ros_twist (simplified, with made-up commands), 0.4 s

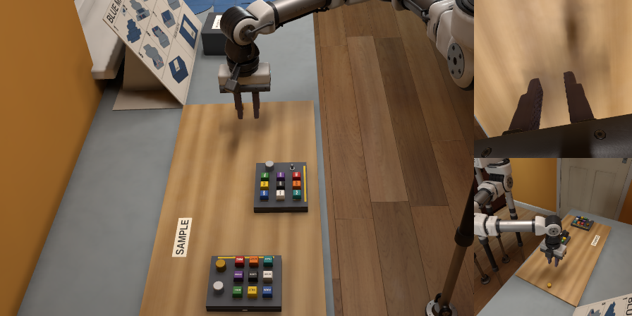R 672 -189 70, 0 1 -100, 100 -2 0, 26. Base. Camera 570 855 885, 10 -73 -67, -99 -5 -9

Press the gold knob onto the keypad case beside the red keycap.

twist: {linear: {x: 0.058, y: -0.179, z: -0.045}, angular: {x: 0.00, y: 0.00, z: 0.00}}
gripper: {position: 0.026}
cmd_vel: {linear: {x: 0.000, y: 0.000}, angular: {z: 0.000}}
